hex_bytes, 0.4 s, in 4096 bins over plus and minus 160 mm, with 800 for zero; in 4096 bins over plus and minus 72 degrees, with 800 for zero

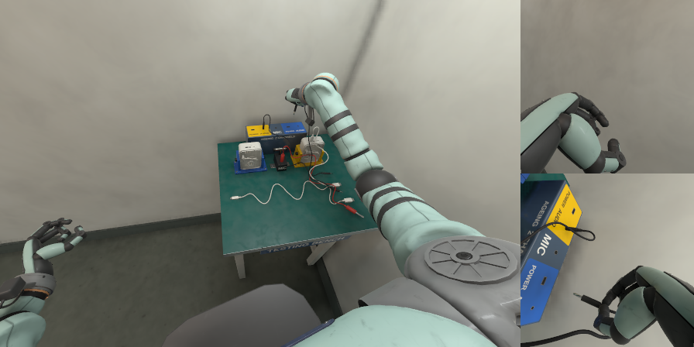R 153 367 651, 36 68 64, -85 -5 53, 0, tips 15 33 91, 16 45 93, 5 38 52. L -402 416 185, 39 19 90, 91 4 -41, 12, tips 14 -22 91, 15 -56 92, 5 -36 62. Base. Head -21 45. Camera 1385, 3 77 64, 100 -4 0

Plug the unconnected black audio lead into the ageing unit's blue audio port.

84C74EA367E47567C0FFF800800800800800800800800800802802803800800800DB1800800800800800800800800800800800800800800
